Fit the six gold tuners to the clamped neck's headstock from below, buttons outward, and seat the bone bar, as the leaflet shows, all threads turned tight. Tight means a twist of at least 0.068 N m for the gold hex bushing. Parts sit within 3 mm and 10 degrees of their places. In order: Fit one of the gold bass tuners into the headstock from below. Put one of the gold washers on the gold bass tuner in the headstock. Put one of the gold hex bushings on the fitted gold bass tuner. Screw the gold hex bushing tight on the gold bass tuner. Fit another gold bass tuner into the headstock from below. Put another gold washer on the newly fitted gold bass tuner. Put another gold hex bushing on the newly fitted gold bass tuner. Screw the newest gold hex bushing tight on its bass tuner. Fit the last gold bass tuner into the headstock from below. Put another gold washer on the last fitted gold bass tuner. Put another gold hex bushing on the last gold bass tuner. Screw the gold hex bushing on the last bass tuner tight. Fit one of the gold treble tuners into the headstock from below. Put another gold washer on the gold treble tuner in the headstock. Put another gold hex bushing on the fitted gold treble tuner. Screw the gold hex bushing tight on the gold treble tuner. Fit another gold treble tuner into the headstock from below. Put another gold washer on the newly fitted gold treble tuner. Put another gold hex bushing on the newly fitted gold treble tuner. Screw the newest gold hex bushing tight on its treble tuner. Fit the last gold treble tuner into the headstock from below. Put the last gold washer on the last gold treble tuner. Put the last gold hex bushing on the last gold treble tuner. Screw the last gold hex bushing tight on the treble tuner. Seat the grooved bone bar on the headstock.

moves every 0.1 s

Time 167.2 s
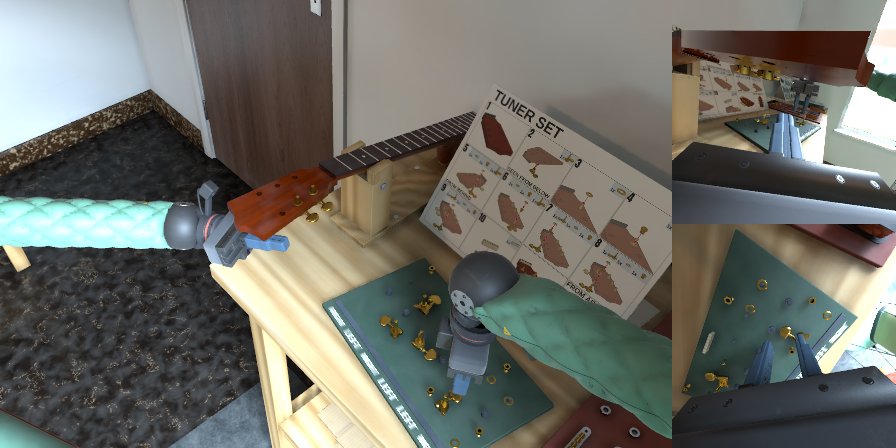C546 R545711374500600499481500402032e617632274 L477697430590481460459500409000e307681424

R500509500500447500500e501509506
R500509500500448500500e501508505
R501507500500457500500e501506504
R500506499500469500500e501505503
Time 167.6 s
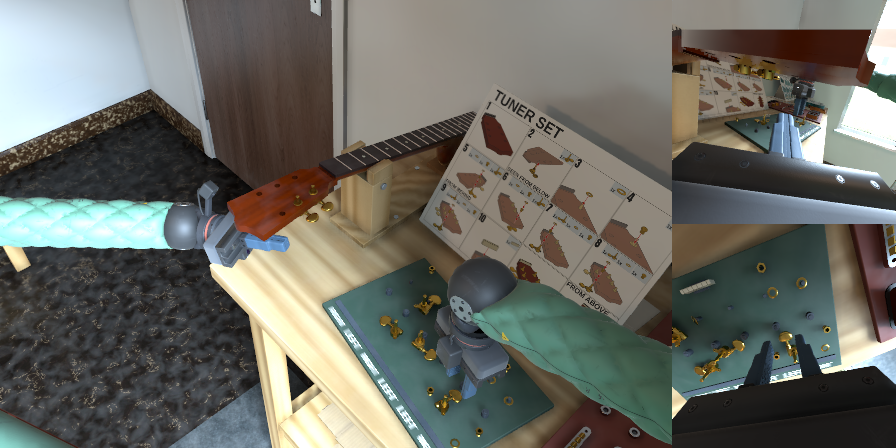C546 R545715375500600499546499411032e618635275 L477697430590481460459500409000e307682424

R500503499500483500500e500503504
R500502499500493500500
hold
hold
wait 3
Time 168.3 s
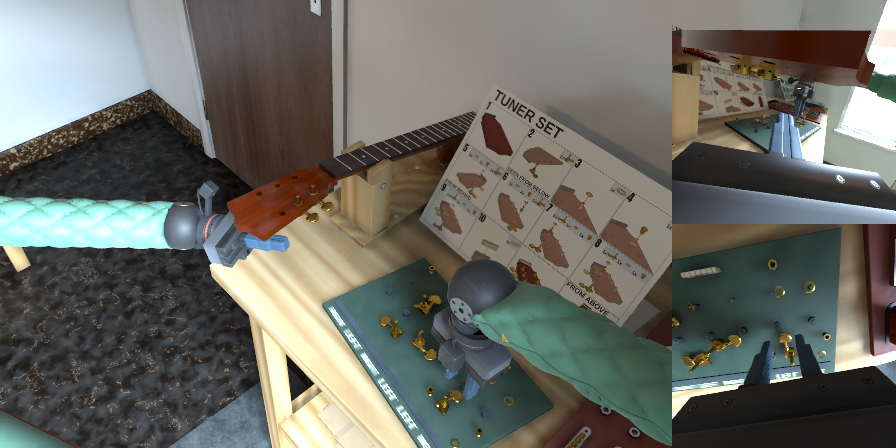C546 R545715375500600499555499416032e618636275 L477697430590481460459500409000e307682424

hold
R500505499500501500500
R500511499501503500500
R500516498501504500500
R500518498500504500500
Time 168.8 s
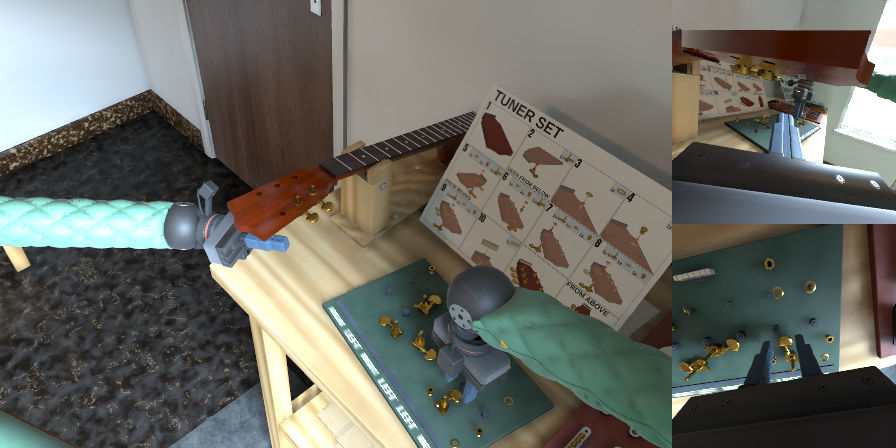C546 R545719374500600500552500415032e618637275 L477697430590481460459500409000e307682424

R500515498500503500500
R500510499
hold
hold
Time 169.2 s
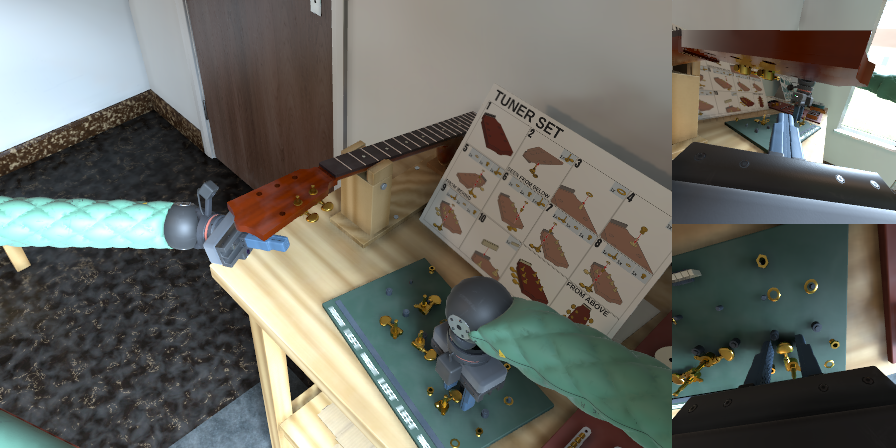C546 R545723374500600500550500413032e618639276 L477697430590481460459500409000e307682424

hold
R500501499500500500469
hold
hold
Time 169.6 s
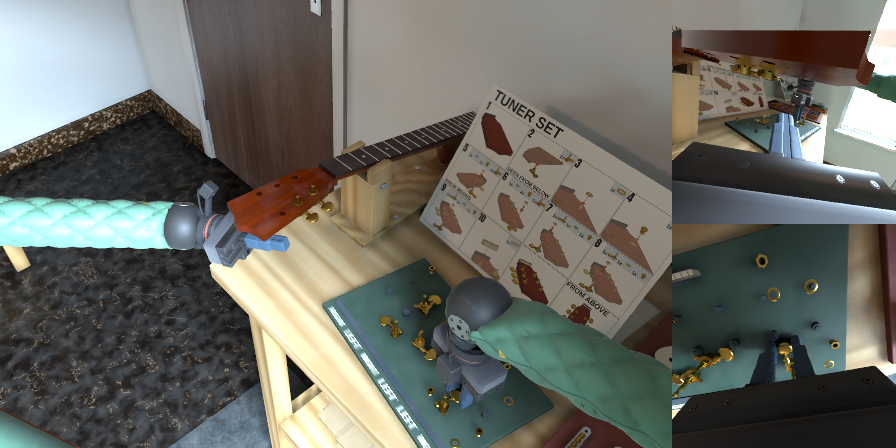C546 R545723374500600500550500413021e618640276 L477697430590481460459500409000e307682424

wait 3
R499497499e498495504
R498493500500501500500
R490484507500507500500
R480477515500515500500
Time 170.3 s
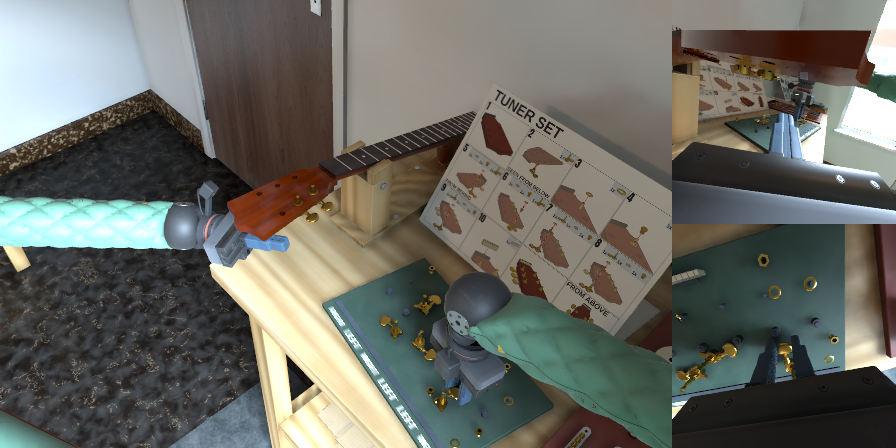C546 R544720375500600500546500411022e618637278 L477697430590481460459500409000e307682424

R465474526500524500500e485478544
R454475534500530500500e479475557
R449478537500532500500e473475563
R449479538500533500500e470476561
